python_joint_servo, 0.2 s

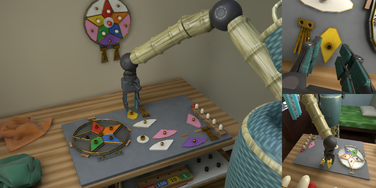R joints 129 2 27 80 -26 -55 50, 850 -10 854, -1 1 -100, 31 95 0, 40. Torso joints 487. Camera -221 667 1626, 72 -49 -49, -58 -81 -3
arm.servo_j([2.245, 0.030, 0.471, 1.404, -0.456, -0.963, 0.875])
arm.gripper.move(0.040)
torso.move(0.487)

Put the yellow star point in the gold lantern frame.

arm.servo_j([2.234, 0.026, 0.466, 1.401, -0.457, -0.953, 0.875])
